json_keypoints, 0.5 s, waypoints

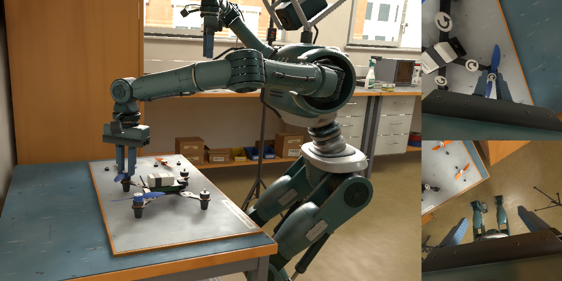R 338 -100 1101, 0 0 -100, 0 -100 0, 110. L 581 274 807, 1 -1 -100, 91 -41 2, 19. Base. Camera 488 1232 1138, -13 -96 -25, -99 12 5
{"right": {"points": [338.0, -100.2, 1221.5, 338.0, -35.0, 1101.6, 337.9, -165.0, 1101.3]}, "left": {"points": [579.3, 274.4, 927.2, 598.7, 265.8, 807.5, 563.3, 281.8, 806.9]}, "base": [0.0, 0.0, 0.000]}

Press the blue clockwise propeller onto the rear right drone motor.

{"right": {"points": [337.7, -100.4, 1221.2, 337.7, -35.1, 1101.3, 337.7, -165.1, 1101.1]}, "left": {"points": [580.2, 274.0, 927.8, 590.3, 269.1, 807.9, 572.1, 277.3, 807.7]}, "base": [-0.2, 0.1, 0.000]}
